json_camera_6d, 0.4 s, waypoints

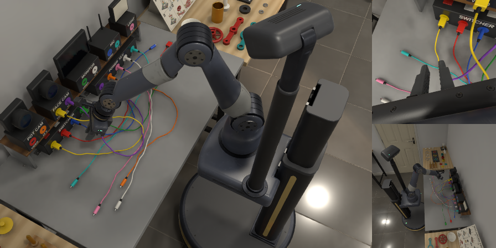R -344 36 1391, -49 56 67, -18 -81 55, 20. Base. Camera 1320, 0 -56 -83
{"arm": {"position": [-0.344, 0.036, 1.391], "rotation": [-0.853, -0.152, -0.499, -0.180, -0.812, 0.555], "gripper": 0.020}, "base": [0.000, 0.000, 0.000]}

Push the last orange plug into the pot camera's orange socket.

{"arm": {"position": [-0.289, 0.098, 1.391], "rotation": [-0.698, 0.146, -0.701, -0.594, -0.665, 0.453], "gripper": 0.020}, "base": [0.000, 0.000, 0.000]}
